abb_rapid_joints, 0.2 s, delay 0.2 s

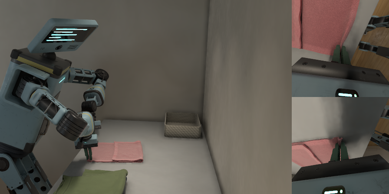R joints 87 49 -105 137 47 -67 4, 301 -131 17, 13 24 -96, -99 0 -13, 5. L joints 105 39 -124 136 -135 55 19, 298 110 16, 12 -27 -95, -99 0 -12, 6. Torso joints 452. Base. Camera 463 -1852 682, 7 98 -20, 100 -6 3
T_ROB_R: MoveAbsJ [87.4,48.6,-104.7,136.5,46.5,-66.7,4.3], vmax, fine, tool0;
T_ROB_R: g_MoveTo 4.7;
T_ROB_L: MoveAbsJ [104.6,39.5,-123.9,135.7,-135.1,55.2,18.9], vmax, fine, tool0;
T_ROB_L: g_MoveTo 5.6;
Set_torso [452.2];
Set_base [0.0,0.0,0.0];

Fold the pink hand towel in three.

T_ROB_R: MoveAbsJ [90.6,48.6,-102.6,136.6,53.9,-67.9,2.5], vmax, fine, tool0;
T_ROB_R: g_MoveTo 0.0;
T_ROB_L: MoveAbsJ [108.4,40.3,-122.7,135.8,-127.5,54.1,15.4], vmax, fine, tool0;
T_ROB_L: g_MoveTo 6.9;
Set_base [-0.1,0.1,0.0];
